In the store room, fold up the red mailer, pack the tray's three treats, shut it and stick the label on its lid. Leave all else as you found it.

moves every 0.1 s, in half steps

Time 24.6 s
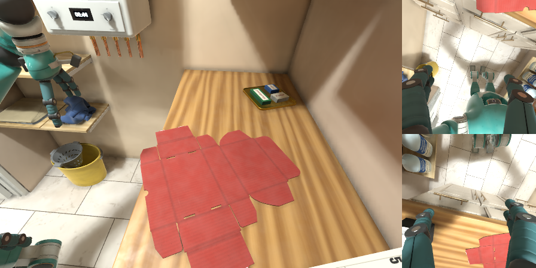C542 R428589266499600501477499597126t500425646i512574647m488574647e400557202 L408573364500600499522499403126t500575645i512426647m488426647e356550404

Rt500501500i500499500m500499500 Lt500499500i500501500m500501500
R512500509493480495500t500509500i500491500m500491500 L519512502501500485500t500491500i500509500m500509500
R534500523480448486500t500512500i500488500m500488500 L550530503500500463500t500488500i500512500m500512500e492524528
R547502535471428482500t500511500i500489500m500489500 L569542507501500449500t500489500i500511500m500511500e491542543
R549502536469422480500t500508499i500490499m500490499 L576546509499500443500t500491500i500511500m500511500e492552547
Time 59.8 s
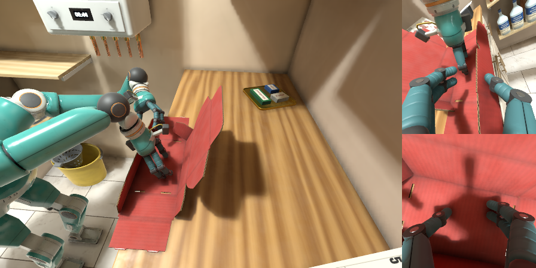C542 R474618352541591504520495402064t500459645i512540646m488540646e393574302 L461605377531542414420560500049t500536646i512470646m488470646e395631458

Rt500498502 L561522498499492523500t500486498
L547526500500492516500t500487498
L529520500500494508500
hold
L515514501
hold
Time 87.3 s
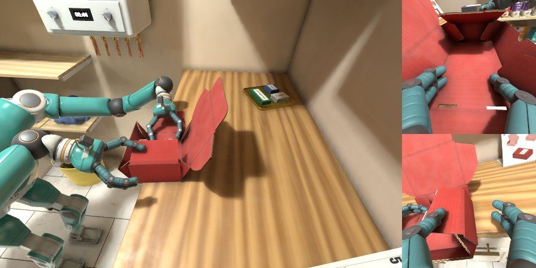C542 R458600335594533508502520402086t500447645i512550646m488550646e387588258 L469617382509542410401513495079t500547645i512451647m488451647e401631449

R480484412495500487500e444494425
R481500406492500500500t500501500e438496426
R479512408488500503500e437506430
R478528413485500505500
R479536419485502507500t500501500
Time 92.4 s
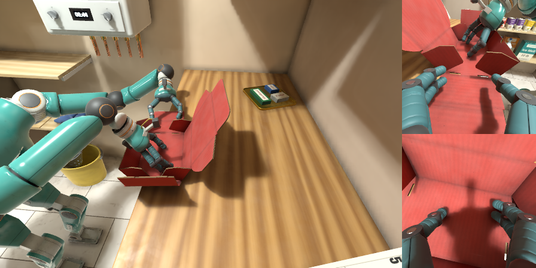C542 R472618360556582513529495404083t500450646i512550646m488549647e397586294 L467611403508538408400499491083t500551645i512450647m488450647e398626457

L502502500
Rt500496500 Lt500501500i500499500m500499500
Lt500510499i500490499m500490499
Rm500501500 Lt500528495i500472495m500472495
Rt500495500 Lt500543486i500459488m500458488
Lt500539483i500460485m500460485
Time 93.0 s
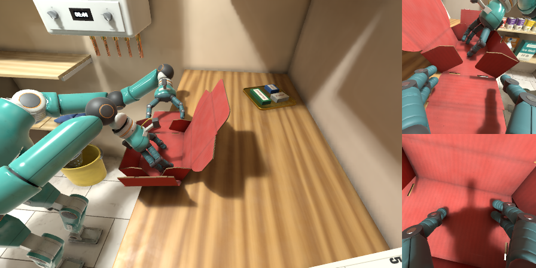C542 R473618360556582512529495404083t500450646i512550646m488549647e397586294 L467611403508538408400499491126t500575642i512427644m488427644e398626457

Rm500502500 Lt500526486i500473487m500473486
Lt500513490i500485490m500485490
Lt500508494
Lt500504495
Rt500495500
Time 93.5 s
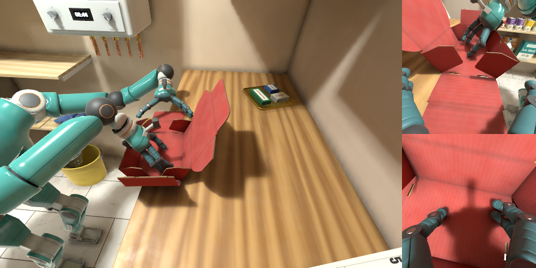C542 R473618360556582513529495404083t500450646i512550646m488549647e397586294 L467611403508538408400499491126t500602626i512399630m488398629e398626457

L507508494500504500500
Rm500503500 L517526474504522499500
Rt500494500 L520540454506534501500
L511528448
L500510455504498499500
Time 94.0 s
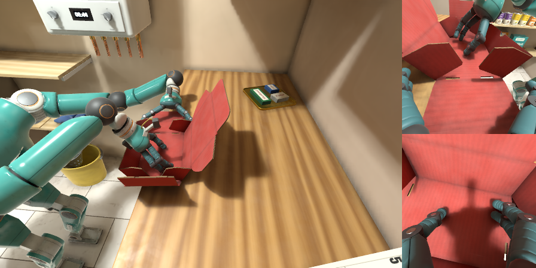C542 R473618360556582513529495404084t500449645i512550646m488549646e397586294 L469616395493540409400499508126t500602626i512399630m488398629e405622447

L496500462502478500500
L496498466500470500500
L497498478i500498499
Rm500504500 L500500492498494500500
Li500498499
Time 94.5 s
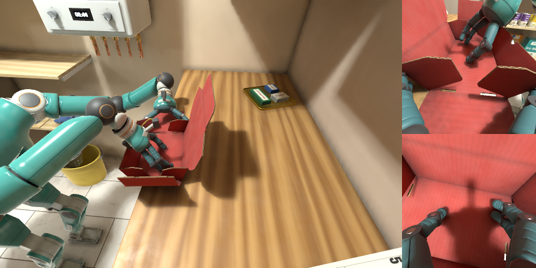C542 R473618360556582513529495404084t500449645i512550646m488549646e397586294 L468615388507541409400500492126t500602626i512397628m488398629e401629451

L504502499500500500500
Li500502501
Rt500494500 Lt500496504i500506505m500505504
Lt500487511i500515511m500514510
Lt500478516i500523515m500523515
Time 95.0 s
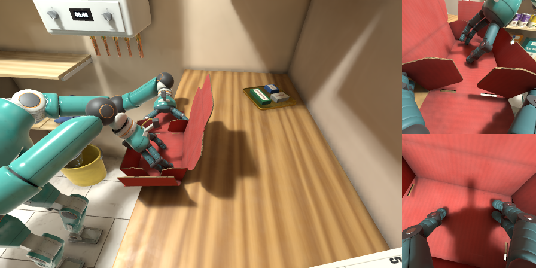C542 R473618360556582513529495404084t500449645i512550646m488551646e397586294 L469615388507541409400500492126t500599628i512399630m488402632e401629451

Lt500478516i500524515m500524514
Rt500493500 Lt500481513i500521513
Rm500502501 Li500516508m500510505
Rm500501501 Lt500487507i500514506m500509504
Lt500485508i500515507m500510505
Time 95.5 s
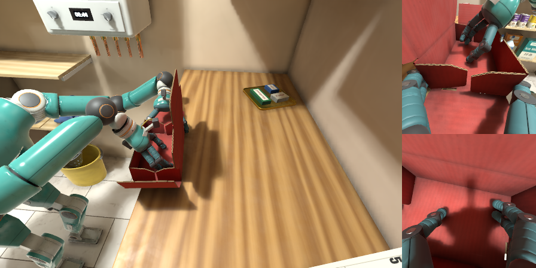C542 R472618360556582512528495404084t500450645i512550646m488551647e397586294 L468615389507540409400500492126t500585640i512418642m488420643e401629451

R502524500 L504508491t500483508i500515507m500511505
R501500496495500497500m500501500 L503508497t500481509i500517508m500513506
R502472491496500491500t500492500m500501500 L506508499t500479509i500519508m500514506
R504444491502508481500m500499499 L510508500502504500500t500477509i500520508m500515506
R504428491508518473500t500503500 L513508501502508500500t500478508i500520507m500515505
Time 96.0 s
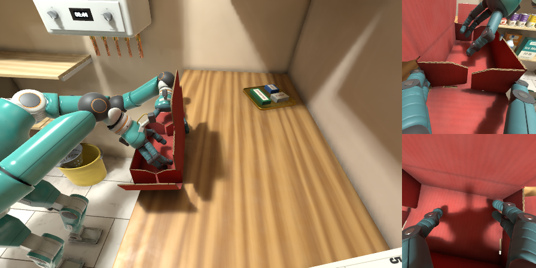C542 R473610358563577511524494403091t500442645i512550646m488551647e396583292 L469615389505540409400500494126t500582642i512420644m488421645e401628451

R509428494512532464500t500506500 L515508501500510502500i500521508m500516506
R520426496515540458500t500506500 L516508498500510502500i500522508
R538424497511534450500 L514508499500510500500t500478509i500523508m500517506
R559428497503524450500 L512508499502510502500t500477509i500524508m500518506
R576454493499514467500t500501500 L508508500502506502500t500476509i500525508m500519506
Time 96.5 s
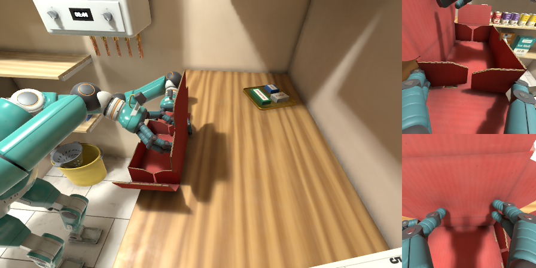C542 R484590357589546496495500400085t500448645i512550646m488550646e394577295 L473615389498540409400500503126t500582642i512421644m488422645e406622445

R579480494 Lt500475509i500526508m500520506
R552494494 Lt500475509i500527508m500521507
R511500495 Lt500474509i500529508m500522507
R459506493500500498500 Li500529508
R422512489499498496500 Lt500473510i500530509m500523508
